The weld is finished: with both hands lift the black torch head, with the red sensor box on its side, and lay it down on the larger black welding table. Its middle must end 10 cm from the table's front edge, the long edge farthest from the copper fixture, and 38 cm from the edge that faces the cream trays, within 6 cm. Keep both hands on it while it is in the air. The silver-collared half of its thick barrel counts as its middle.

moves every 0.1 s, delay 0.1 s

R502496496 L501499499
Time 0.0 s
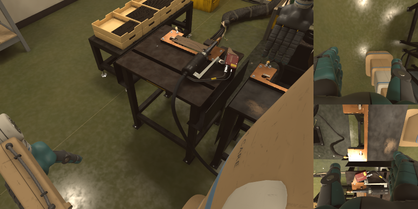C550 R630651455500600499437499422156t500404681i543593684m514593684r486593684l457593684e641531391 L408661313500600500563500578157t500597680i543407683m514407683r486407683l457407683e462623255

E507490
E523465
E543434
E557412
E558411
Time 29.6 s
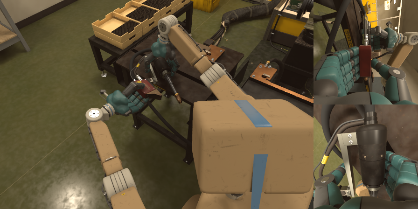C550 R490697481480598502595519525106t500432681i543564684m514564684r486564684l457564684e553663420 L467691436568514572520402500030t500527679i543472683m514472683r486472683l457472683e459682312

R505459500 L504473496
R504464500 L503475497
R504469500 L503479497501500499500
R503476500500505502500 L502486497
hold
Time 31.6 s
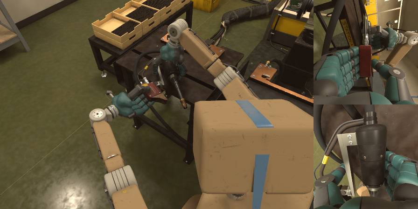C550 R501702477481598504597518516106t500432681i543564684m514564684r486564684l457564684e568669420 L474697434575513565519402497030t500527679i543472683m514472683r486472683l457472683e460680314

hold
hold
hold
hold
hold
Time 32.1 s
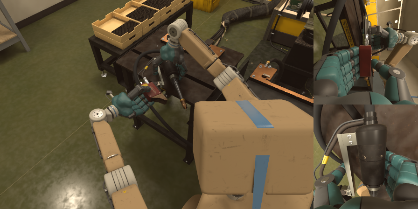C550 R501702477481598503597518516106t500432681i543564684m514564684r486564684l457564684e568669420 L474698434575513565520402497030t500527679i543472683m514472683r486472683l457472683e460680314

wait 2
L503497495t500484495i500508498m500508498r500508498l500508498
Lt500495499i500502500m500502500r500502500l500502500
Lt500501500i500499500m500499500r500499500l500499500
Lt500501500i500499500m500499500r500499500l500499500
Lt500502500i500498500m500498500r500498500l500498500
Lt500502500i500498500m500498500r500498500l500498500
Lt500507500i500495500m500494500r500494500l500494500
Lt500509501m500496500l500493500
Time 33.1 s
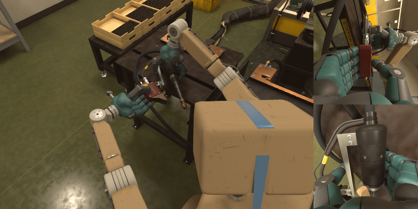C550 R501702477481598503597518516106t500432681i543564684m514564684r486564684l457564684e568669420 L474698434575513565519402498038t500531680i543468684m514468684r486468684l457468684e460680314

Lt500507501m500497500l500495500
Lm500499500r500499500l500498500
L501496494t500504500i500498500m500498500r500498500l500498500
L497495490t500508500i500493500m500493500r500493500l500493500
L492494486
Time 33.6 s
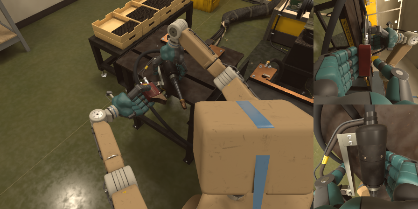C550 R501702477481598504597518515106t500432681i543564684m514564684r486564684l457564684e568669420 L473697433575513565519402498051t500539680i543463684m514463684r486463684l457463684e460681313

R502493501500501501500 L487493482t500506500i500495500m500495500r500495500l500495500
R503493501500498501500 L485491478
R504493501500496501500 L484492478
R505493501500493501500 L485492479
R505493501500491501500 L485492480
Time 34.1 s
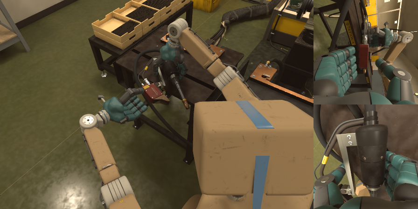C550 R502702477481598502595518526106t500432681i543564684m514564684r486564684l457564684e568668420 L464695423574513566519402498061t500544680i543458684m514458684r486458684l457458684e456688306

R506494501500489500500 L486492480
R506494500500488500500 L489494484
R506494499501487500500 L493495489
R505494499501487499500 L498496494
R505494500501487499500 L500497496
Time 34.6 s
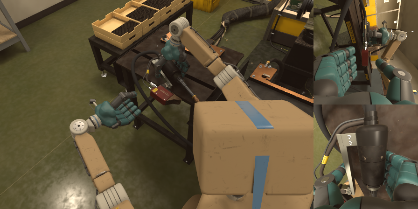C550 R504702476482598498585516550106t500432681i543564684m514564684r486564684l457564684e568667421 L458693417575513565519402498061t500545680i543458684m514458684r486458684l457458684e453691302

R505494499501487499500
R506494499501487499500
R506494499501487499500
R505494499501488499500
R505494499502488499500
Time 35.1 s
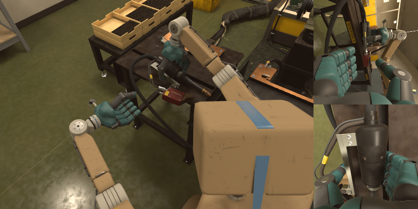C550 R505702476486599496568513572106t500432681i543564684m514564684r486564684l457564684e567667421 L458693417575513565519402498061t500545680i543458684m514458684r486458684l457458684e453691302

R506494498502488499500
R507494498502488499500
R506494498502488499500
R506495498502488499500
R506495498502488499500
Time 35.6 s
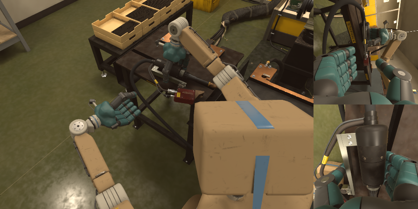C550 R508702475489599498547507588106t500432681i543564684m514564684r486564684l457564684e568668420 L458693417575513565519402498061t500545680i543458684m514458684r486458684l457458684e453691302

R506495498502488499500
R506495497502488500500
R506495496503488500500
R507497496503488500500
R506496497502488499500
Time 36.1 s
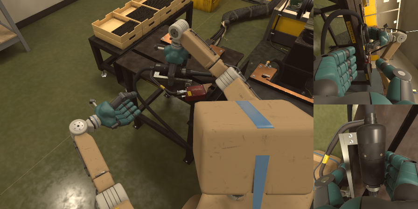C550 R510703473492600503522499598106t500432681i543564684m514564684r486564684l457564684e572670420 L458693417575513565519402498061t500545680i543458684m514458684r486458684l457458684e453691302

R506495497502489499500
R504495496501491500500
R504495496500492500500
R503495497500494501500
R503495498500496501500
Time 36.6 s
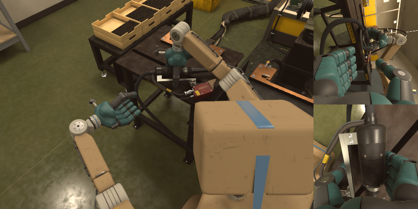C550 R512704472493600507504493600106t500432681i543564684m514564684r486564684l457564684e575671419 L458693417575513565519402498061t500545680i543458684m514458684r486458684l457458684e453691302

hold
hold
hold
hold
R501498499t500524499i500491500m500491500r500491500l500491500
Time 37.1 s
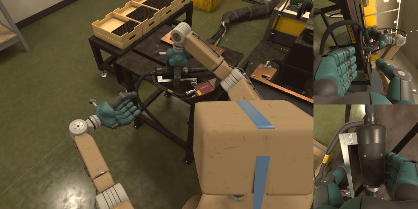C550 R512704472493599508502493600106t500432681i543564684m514564684r486564684l457564684e576671419 L458693417575513565519402498061t500545680i543458684m514458684r486458684l457458684e453691302

Rt500509500i500497500m500497500r500497500l500497500
Rt500499500i500501500m500501500r500501500l500501500
Rt500499500i500501500m500501500r500501500l500501500
Rt500499500i500502500m500502500r500502500l500502500
Rt500499500i500503500m500503500r500503500l500503500
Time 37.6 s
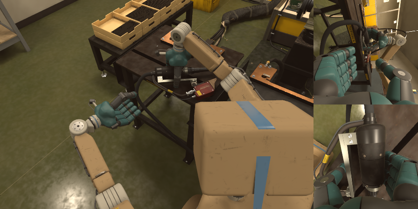C550 R512704472493600507502493600111t500429680i543566683m514566683r486566683l457566683e576671419 L458693417575513565519402498061t500545680i543458684m514458684r486458684l457458684e453690302

Rt500496500i500506500m500506500r500506500l500506500
Rt500493500i500506500m500506500r500508500l500506500
Rt500493500r500505500
Rt500496500
R501497498i500502500m500502500r500502500l500502500
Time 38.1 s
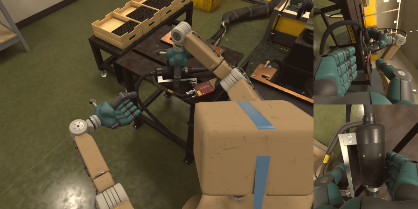C550 R512704472493600506503494600123t500424680i543572684m514572684r486572684l457572684e576671419 L458693417575513565519402498061t500545680i543458684m514458684r486458684l457458684e453690302

R501491498500500501500t500494500i500507500m500507500r500507500l500507500
R502484498500500502500
R503476497500500503500
R503471497500500504500
R503467497500499505500
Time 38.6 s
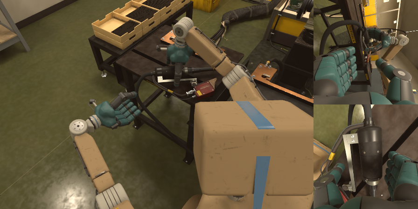C550 R513695472489599506503495600135t500418680i543579684m514579684r486579684l457579684e579666421 L458693417575513565519402498061t500545680i543458684m514458684r486458684l457458684e453690302

R504466497500499506500
R504465497500500505500
R504466497500500505500
R503471497500500504500
R503478498500500503500
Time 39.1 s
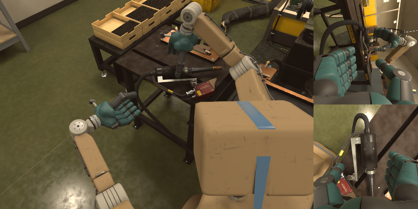C550 R515678471479598506502494600135t500417680i543579684m514579684r486579684l457579684e584655422 L458693417575513565519402498061t500545680i543458684m514458684r486458684l457458684e452690302

R502487498500500502500
hold
hold
hold
hold
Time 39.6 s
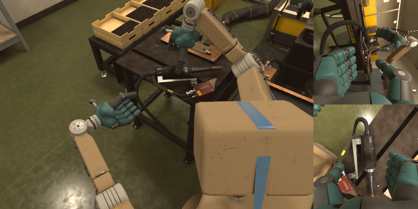C550 R515675471478597506502495600135t500417680i543579684m514579684r486579684l457579684e585653423 L458693417575513565519402498061t500545680i543458684m514458684r486458684l457458684e452690302

hold
hold
hold
hold
hold
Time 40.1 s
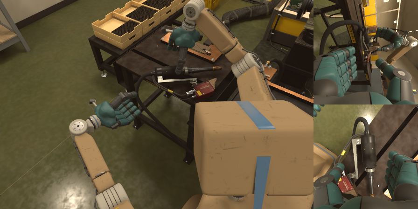C550 R515675471478597506502495600135t500417680i543579684m514579684r486579684l457579684e585653423 L458693417575513565519402498061t500545680i543458684m514458684r486458684l457458684e452690302

done
